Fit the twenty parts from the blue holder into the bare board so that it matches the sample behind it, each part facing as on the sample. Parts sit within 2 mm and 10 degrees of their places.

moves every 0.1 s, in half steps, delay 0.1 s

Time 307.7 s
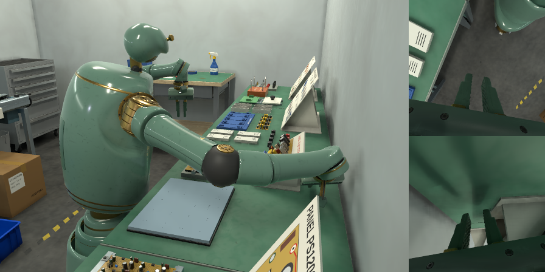C519 R581623478514565574401511510023e503579415 L471607618499600499400499504018e419565667

R480492457
R478492461
R478490467500500500500
R479480477
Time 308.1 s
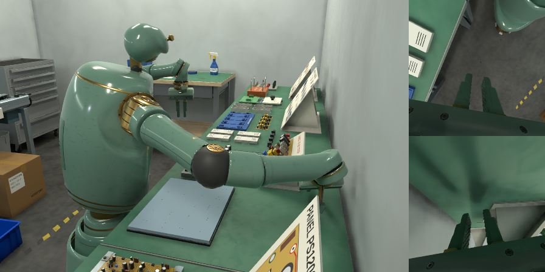C519 R578622469516565574401512511023e498576410 L471607618499600499400499504018e419565667

R481470483
R485466487
R486470491
R492480496
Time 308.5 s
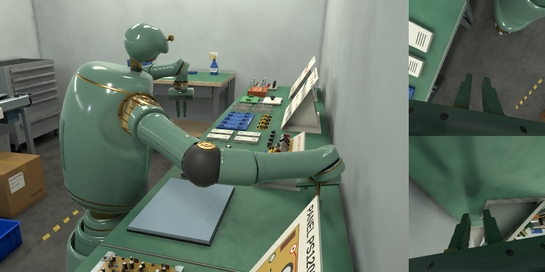C519 R574616465516565574401512511023e494574407 L471607618499600499400499504018e419565667

hold
hold
hold
R498494500 L506500500
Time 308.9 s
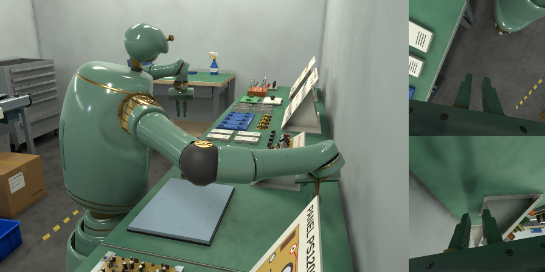C519 R573614465516565574401512511023e494573407 L471607618499600500400499504018e419565667

R498490500500498498500 L516500505
R498486500497492490500 L537500514
R494484500493486484500 L559498521
R490488501487476473500 L571498524
